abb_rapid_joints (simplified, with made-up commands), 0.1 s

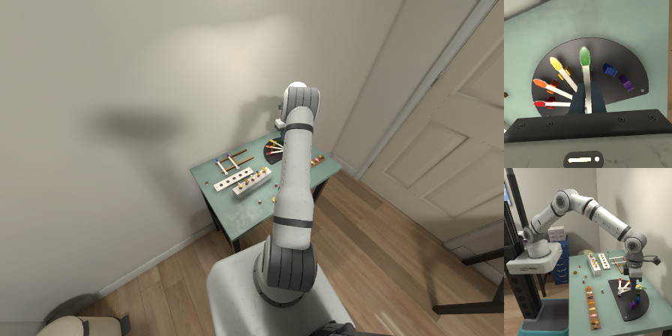R joints 31 54 67 0 58 -28, 648 -349 66, 0 0 -100, -4 -100 0, 9. Torso joints 478. Camera -4 120 706, 60 -25 -76, -39 -92 0
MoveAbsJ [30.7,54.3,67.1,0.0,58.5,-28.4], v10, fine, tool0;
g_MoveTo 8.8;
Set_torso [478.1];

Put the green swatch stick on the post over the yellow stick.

MoveAbsJ [30.6,54.7,67.2,-0.1,58.0,-28.4], v50, fine, tool0;
g_MoveTo 0.0;
